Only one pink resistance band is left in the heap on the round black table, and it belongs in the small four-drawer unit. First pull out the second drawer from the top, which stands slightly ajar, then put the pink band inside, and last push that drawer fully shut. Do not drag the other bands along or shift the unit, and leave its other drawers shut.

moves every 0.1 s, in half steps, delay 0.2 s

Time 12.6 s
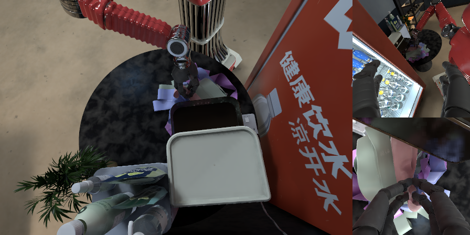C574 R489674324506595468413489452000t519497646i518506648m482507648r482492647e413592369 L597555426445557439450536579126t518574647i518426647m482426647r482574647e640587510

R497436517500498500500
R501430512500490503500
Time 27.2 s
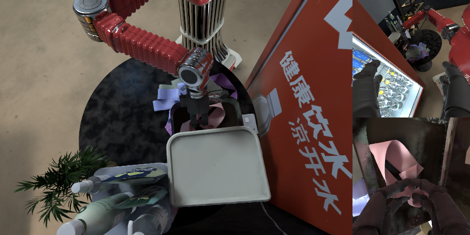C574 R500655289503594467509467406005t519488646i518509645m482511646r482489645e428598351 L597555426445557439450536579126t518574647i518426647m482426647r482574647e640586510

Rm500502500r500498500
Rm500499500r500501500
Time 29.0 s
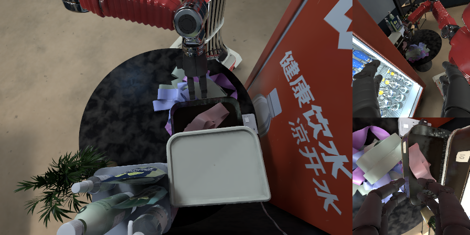C574 R499641310504591460509459409024t519480647i518520647m482520647r482480647e420584364 L597555426445557439450536579126t518574647i518426647m482426647r482574647e641586510

R498498504
R497510520497500500500
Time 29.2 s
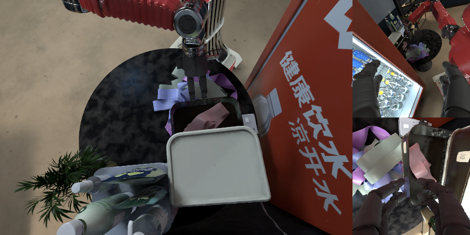C574 R499641310504592460509460409024t519480647i518520647m482520647r482480647e420584364 L597555426445557439450536579126t518574647i518426647m482426647r482574647e640586510

R496524538493500500500
R494542546490500500500
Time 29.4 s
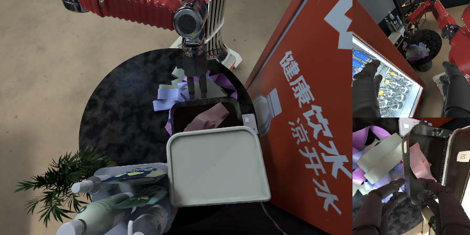C574 R499641311504592460509460409024t519480647i518520647m482520647r482480647e420584364 L597555426445557439450536579126t518574647i518426647m482426647r482574647e640586510

R493556545490500500500
R495564524492500499500
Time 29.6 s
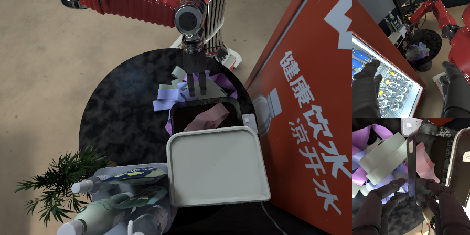C574 R498645315504590457510457410024t519480647i518520647m482520647r482480647e419583366 L597555426445557439450536579126t518574647i518426647m482426647r482574647e640586510

R499566506493500498500
R501550487493500498500
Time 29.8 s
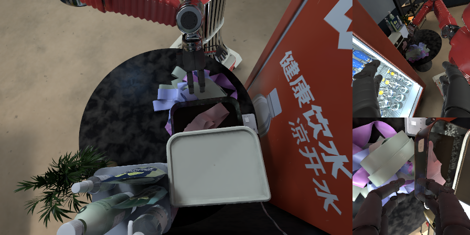C574 R498651319504588454509453412024t519480647i518520647m482520647r482480647e418582368 L597555426445557439450536579126t518574647i518426647m482426647r482574647e640586510

R501526474492500499500
R503510463490500500500
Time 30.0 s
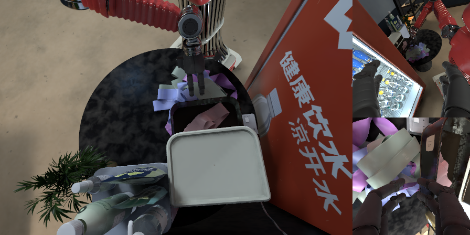C574 R498659319505587452509451413024t519480647i518520647m482520647r482480647e418583367 L597555426445557439450536579126t518574647i518426647m482426647r482574647e640586510

R505504456490500500500
R504502442486500498500
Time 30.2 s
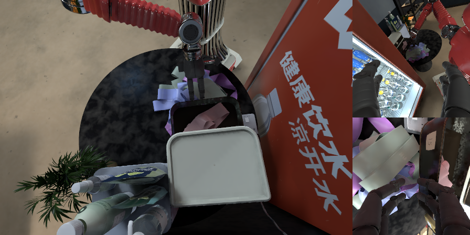C574 R498661315505586449509448415024t519480647i518520647m482520647r482480647e419585365 L597555426445557439450536579126t518574647i518426647m482426647r482574647e640586510

R506502431483500497500
R507502425482500499500
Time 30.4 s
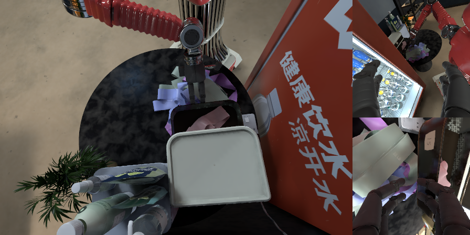C574 R499661310505584445509445417024t519480647i518520647m482520647r482480647e420587363 L597555426445557439450536579126t518574647i518426647m482426647r482574647e640586510

R509500424482500499500
R507500425480500497500
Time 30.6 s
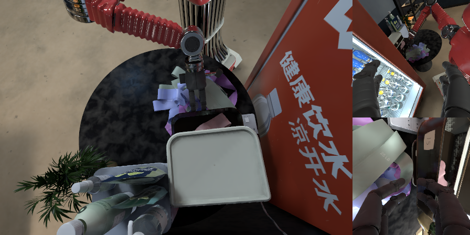C574 R500662302506580440508440420024t519480647i518520647m482520647r482480647e421589361 L597555426445557439450536579126t518574647i518426647m482426647r482574647e640586510

R505500432483500497500
R504500452489500498500
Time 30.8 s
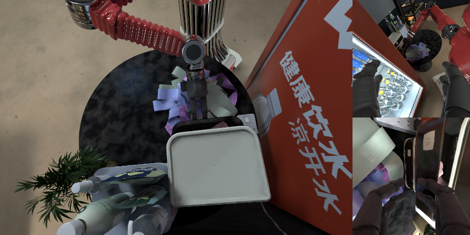C574 R501662294506576435508435424024t519480647i518520647m482520647r482480647e422593358 L597555426445557439450536579126t518574647i518426647m482426647r482574647e640586510

R503498470494500499500
R501498482
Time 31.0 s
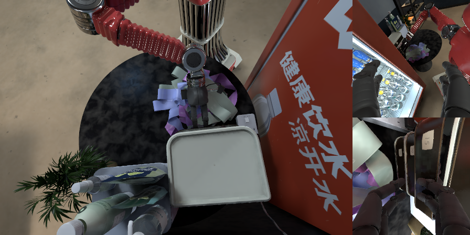C574 R501662287507572431507431428024t519480647i518520647m482520647r482480647e423596356 L597555426445557439450536579126t518574647i518426647m482426647r482574647e640586510

R501498484497500500500
R501498487
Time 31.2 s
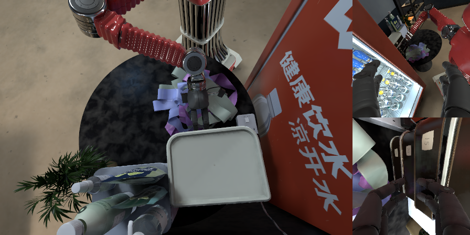C574 R502662284507571430507430429024t519480647i518520647m482520647r482480647e424598355 L597555426445557439450536579126t518574647i518426647m482426647r482574647e640586510

R501496487
R500496493
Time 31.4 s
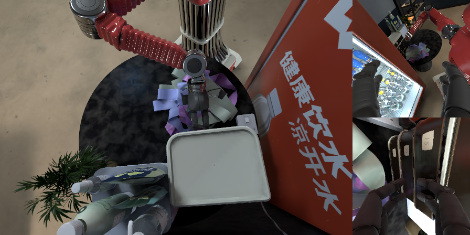C574 R502662282507571430507429430024t519480647i518520647m482520647r482480647e424599355 L597555426445557439450536579126t518574647i518426647m482426647r482574647e640586510

hold
hold
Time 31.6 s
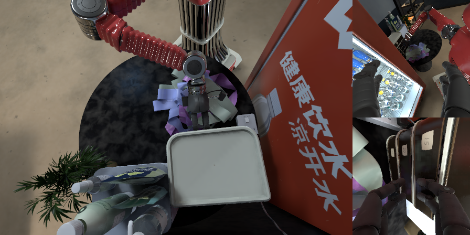C574 R502662281507571430507429430024t519480647i518520647m482520647r482480647e425600354 L597555426445557439450536579126t518574647i518426647m482426647r482574647e640586510

R497492522503500500500
R494482546507500500500
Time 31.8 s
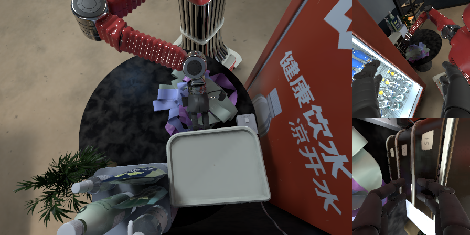C574 R502662281507571429507429430024t519480647i518520647m482520647r482480647e425600354 L597555426445557439450536579126t518574647i518426647m482426647r482574647e640586510

R493464562510500500500
R492450563516498501500t500499500i500501500m500501500r500499500e486462528
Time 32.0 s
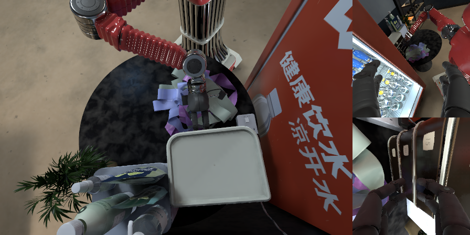C574 R502662284507572431507430429024t519480647i518520647m482520647r482480647e424599355 L597555426445557439450536579126t518574647i518426647m482426647r482574647e640586510

R492430563522500503500t500495500i500504500m500505500r500495500
R493414565527500503500t500492500i500508500m500508500r500492500
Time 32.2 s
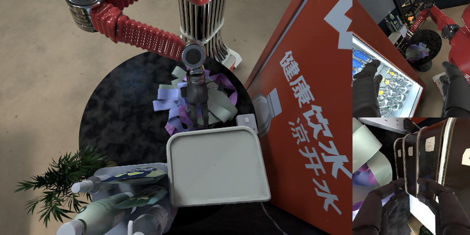C574 R501658291507574433507433426024t519480647i518520647m482520647r482480647e423594357 L597555426445557439450536579126t518574647i518426647m482426647r482574647e640586510

R493408565528500501500t500490500i500510500m500510500r500490500
R492412560527500503500t500491500i500510500m500509500r500491500
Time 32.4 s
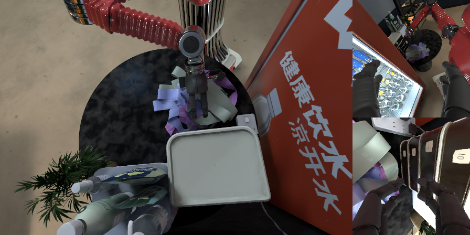C574 R500650297506580440508440421029t519477647i518522647m482522647r482478647e421590360 L597555426445557439450536579126t518574647i518426647m482426647r482574647e641587510

R494432546522500503500i500506500
R497452532517500503500
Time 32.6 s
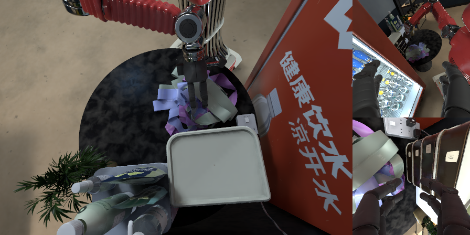C574 R499641305506585448508448415042t519471647i518528647m482528647r482472647e420586364 L597555426445557439450536579126t518574647i518426647m482426647r482574647e640586510

R497472517
hold
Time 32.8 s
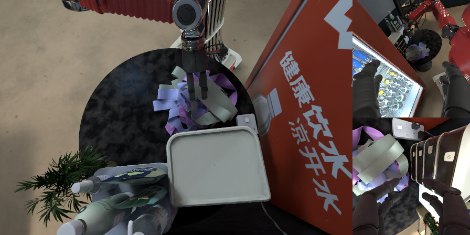C574 R499635309505589454509454412049t519467647i518532647m482532647r482468647e419584365 L597555426445557439450536579126t518574647i518426647m482426647r482574647e640586510

hold
hold
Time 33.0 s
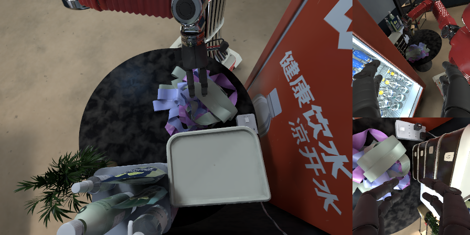C574 R499633311505590456509456411050t519467647i518532647m482532647r482467647e419584365 L597555426445557439450536579126t518574647i518426647m482426647r482574647e640586510

hold
hold
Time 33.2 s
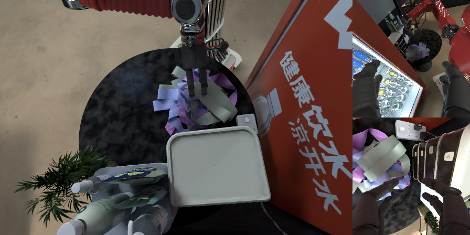C574 R499633311505590456509456411050t519467647i518532647m482533647r482467647e419584365 L597555426445557439450536579126t518574647i518426647m482426647r482574647e640586510

hold
hold
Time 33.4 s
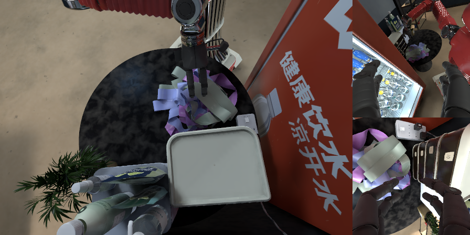C574 R499633310505590456509456411050t519467647i518532647m482533647r482467647e419584365 L597555426445557439450536579126t518574647i518426647m482426647r482574647e640586510

hold
hold
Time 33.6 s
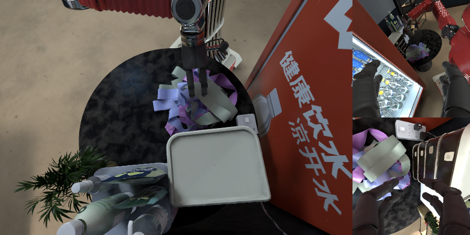C574 R499633310505590456509456411050t519467647i518532647m482533647r482467647e419584365 L597555426445557439450536579126t518574647i518426647m482426647r482574647e640586510

hold
hold
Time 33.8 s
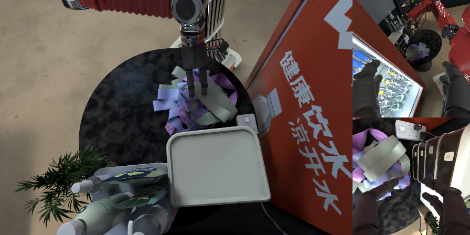C574 R499633310505590456509456411050t519467647i518532647m482533647r482467647e419584365 L597555426445557439450536579126t518574647i518426647m482426647r482574647e640586510

hold
hold
